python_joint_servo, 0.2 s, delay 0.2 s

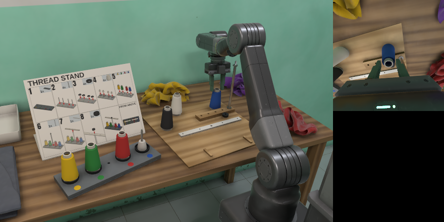R joints 8 54 47 0 90 -3, 668 -157 117, -18 2 -98, -8 -100 0, 42. Torso joints 357. Base. Camera -488 649 777, 78 -37 -50, -41 -91 3
arm.servo_j([0.145, 0.936, 0.817, -0.008, 1.564, -0.060])
arm.gripper.move(0.042)
torso.move(0.357)
base.move(0.000, 0.000, 0.000)

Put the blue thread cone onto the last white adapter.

arm.servo_j([0.146, 0.937, 0.816, -0.008, 1.566, -0.061])
arm.gripper.move(0.020)
